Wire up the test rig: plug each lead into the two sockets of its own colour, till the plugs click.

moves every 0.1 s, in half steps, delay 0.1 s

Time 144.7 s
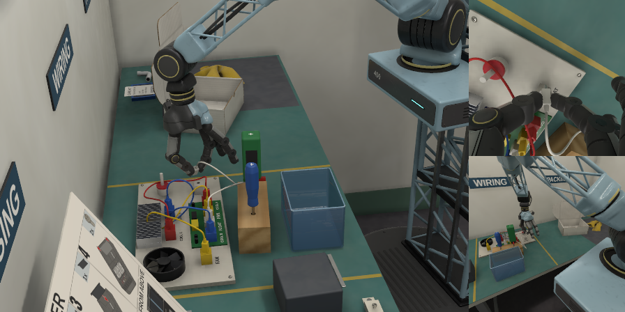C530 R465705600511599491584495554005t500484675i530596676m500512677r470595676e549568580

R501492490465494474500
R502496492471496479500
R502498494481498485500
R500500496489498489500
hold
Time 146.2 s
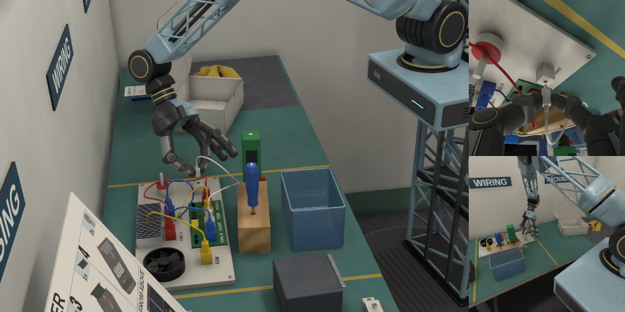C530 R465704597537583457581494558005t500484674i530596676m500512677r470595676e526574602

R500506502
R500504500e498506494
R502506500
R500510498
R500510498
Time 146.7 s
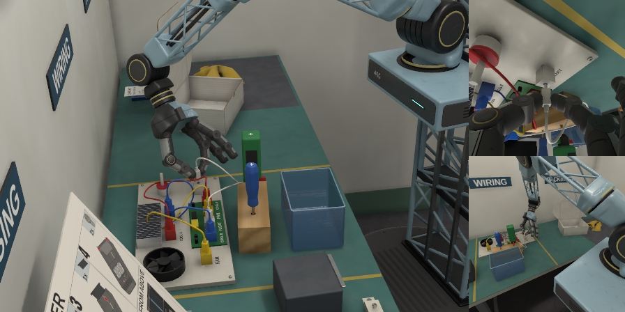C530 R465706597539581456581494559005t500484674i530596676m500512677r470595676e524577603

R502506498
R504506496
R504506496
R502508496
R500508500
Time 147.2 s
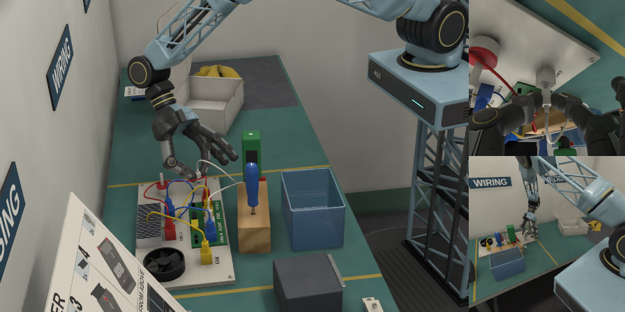C530 R465707597539581456581494559005t500484674i530596676m500512677r470595676e524577603

R500510502
R500512502
R500514500
R500516500
hold
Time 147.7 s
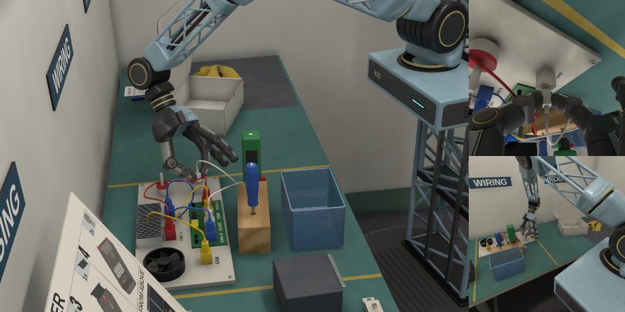C530 R465708597539581455581494559005t500484674i530596676m500513677r470595676e523578603

hold
hold
hold
R500514500
R500520500
R500520502
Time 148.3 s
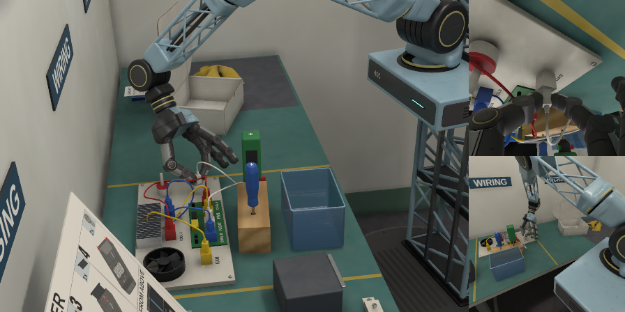C530 R465709597539581455581494559005t500484674i530596676m500513677r470595676e523578603

R500520502
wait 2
R500506502
R500496502
R500496500
R500496500
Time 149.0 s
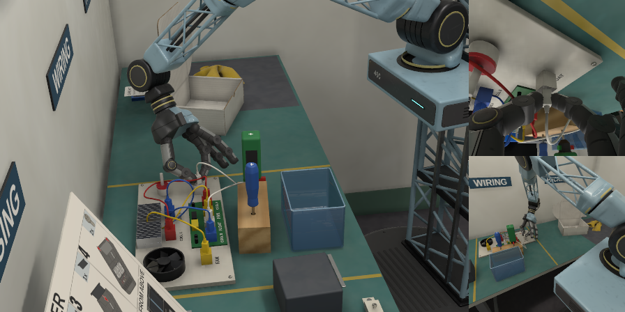C530 R465709597539581456581493559005t500484674i530596676m500513677r470595676e523578603

hold
hold
R500502502t500519491m500469484
R500506502t500500499m500499500
Rt500499500m500500501
Rm500500499
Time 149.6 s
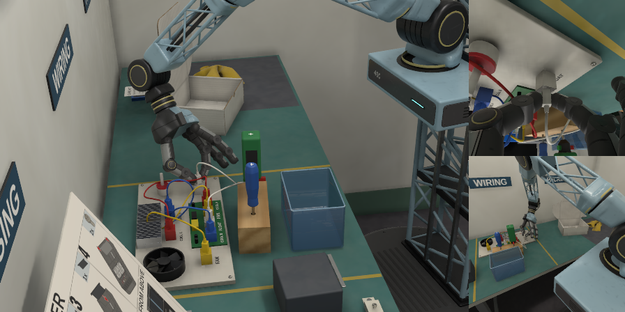C530 R465709597539581456581494559008t500483674i530596676m500514678r470595676e523578603

R500502500t500500499m500500499
Rt500499500
R500498500t500496500i500502499m500503499r500502499
R500496500t500493501i500515492m500506500r500514492
R498492502t500493501i500517490m500507500r500517491
R496488506t500496501i500516490m500504500r500516490
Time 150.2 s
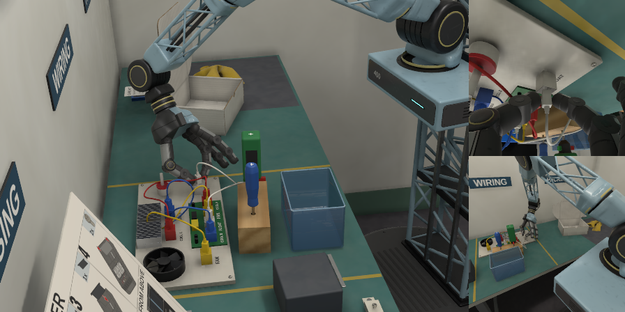C530 R465709597539581456581494559016t500479674i530600674m500518677r470599674e523578604

R494478508t500500501i500515489m500501500r500514491
R492470510i500512491r500512491
R493470512i500509493r500509493
R497470512500500502500t500497500m500503500e510484501
R499454522508500508500t500493500m500507500r500503497
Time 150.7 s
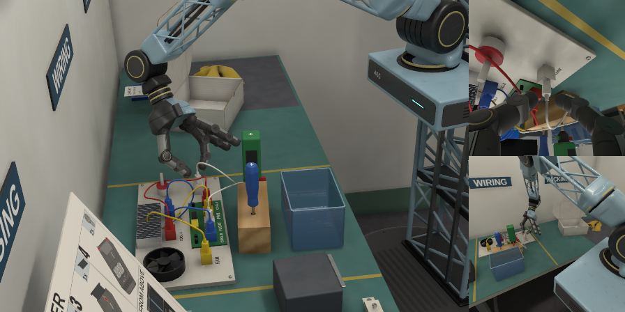C530 R463703599539581456581494559022t500476676i530623659m500522678r470622660e524575605

R498438534515498515500t500490500m500510500
R498428544519498521500t500489500m500511500
R496430548519500523500
R498440544519500519500t500495500
R498452536515498515500
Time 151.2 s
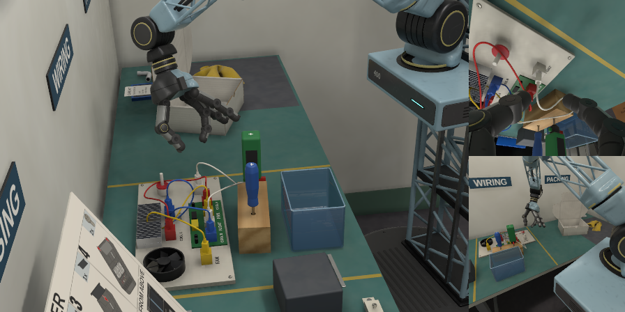C530 R462686610524591467581499558047t500464676i530625657m500534678r470625657e539558604

R497468524511498511500
R497480516508500506500
hold
hold
R500500500
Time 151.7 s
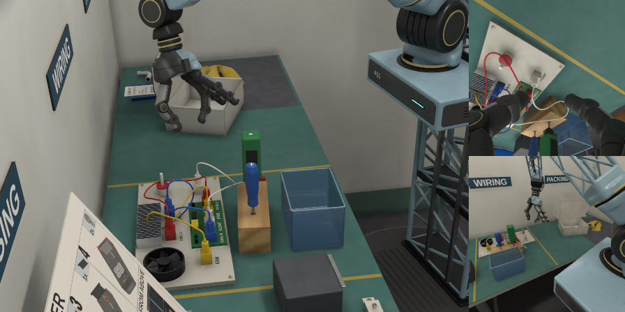C530 R462680615518595474581500559049t500463676i530625657m500535678r470625657e543554603

hold
hold
hold
hold
hold
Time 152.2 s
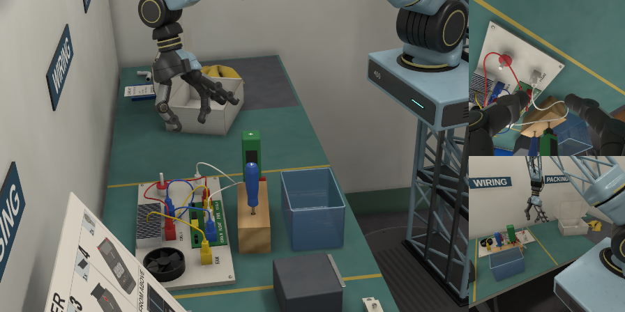C530 R462680615518595475581500559049t500463676i530625657m500535678r470625657e543554603

hold
hold
hold
hold
hold
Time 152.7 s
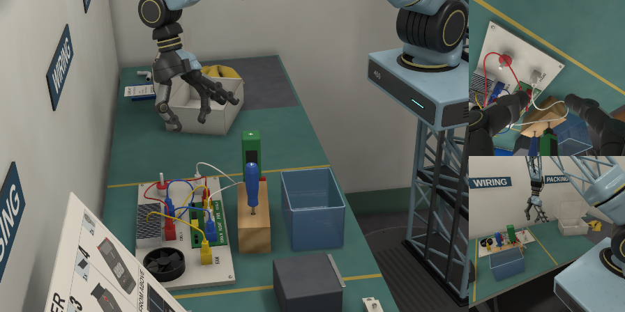C530 R462680615518595475581500559049t500463676i530625657m500535678r470625657e543554603

done
